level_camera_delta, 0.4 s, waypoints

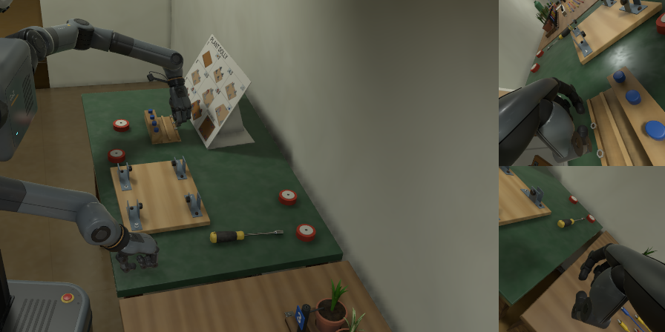R -173 1078 1042, 1 100 0, 86 -1 51, 8, tips 17 29 107, 25 64 109, 6 44 75, -13 40 66. L -161 1178 1897, 1 100 1, -46 0 89, 8, tips 17 -29 108, 25 -64 109, 6 -43 74, -13 -40 67. Base. Camera 2022, 5 58 81, 100 -9 0

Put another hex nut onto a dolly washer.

R500500501500500500500t500500500i500500500m500500500r500500500 L497533497500501500501t500500500i500500500m500500500r500500500 B500500500
